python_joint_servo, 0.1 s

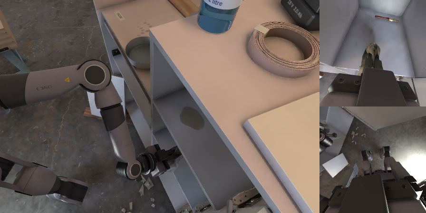R joints 116 8 -80 91 -63 102 -92, 341 6 1018, 0 0 -100, 0 -100 0, 94. L joints 82 45 -120 93 -156 76 -57, 549 397 690, 58 58 -57, 70 -71 -1, 8. Torso joints 240. Camera 536 178 1400, -13 49 -86, 95 31 4
right.servo_j([2.030, 0.137, -1.388, 1.584, -1.101, 1.788, -1.600])
right.gripper.move(0.094)
left.servo_j([1.428, 0.783, -2.099, 1.618, -2.731, 1.323, -0.993])
left.gripper.move(0.008)
torso.move(0.240)

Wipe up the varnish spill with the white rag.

right.servo_j([2.030, 0.138, -1.388, 1.585, -1.101, 1.788, -1.600])
left.servo_j([1.438, 0.778, -2.090, 1.800, -2.728, 1.499, -0.933])
left.gripper.move(0.004)
